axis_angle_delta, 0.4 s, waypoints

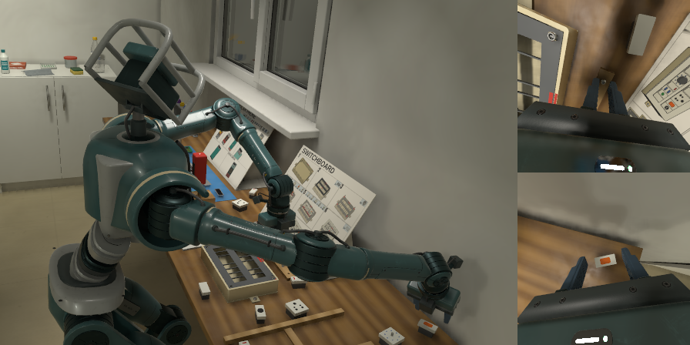R 667 -438 70, 47 24 -85, 46 -89 0, 62. L 440 2 35, 0 1 -100, 99 15 0, 18. Base. Camera -194 -1115 814, 41 83 -38, 91 -41 9

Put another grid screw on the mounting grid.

right position: 0.0 0.0 0.0
left position: 0.0 0.0 -1.0; rotation: -0.51 -0.78 0.36 0.1
base: 0.0 0.0 0.0
